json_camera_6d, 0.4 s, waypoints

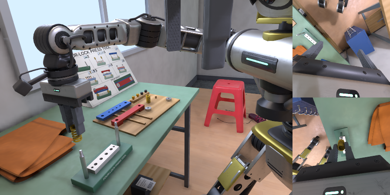R -173 74 493, 7 92 38, -89 -11 44, 22. L 53 -62 251, 7 92 38, 20 36 -91, 110. Base. Camera 424, -7 -92 -38
{"right": {"position": [-0.173, 0.074, 0.493], "rotation": [-0.450, 0.372, -0.812, -0.890, -0.114, 0.441], "gripper": 0.022}, "left": {"position": [0.053, -0.062, 0.251], "rotation": [0.978, -0.137, 0.158, 0.198, 0.360, -0.912], "gripper": 0.110}, "base": [0.000, 0.000, 0.000]}

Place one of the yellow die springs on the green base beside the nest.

{"right": {"position": [-0.170, 0.127, 0.515], "rotation": [-0.450, 0.373, -0.812, -0.890, -0.114, 0.441], "gripper": 0.000}, "left": {"position": [0.053, -0.062, 0.251], "rotation": [0.978, -0.137, 0.158, 0.198, 0.360, -0.912], "gripper": 0.110}, "base": [0.000, 0.000, 0.000]}
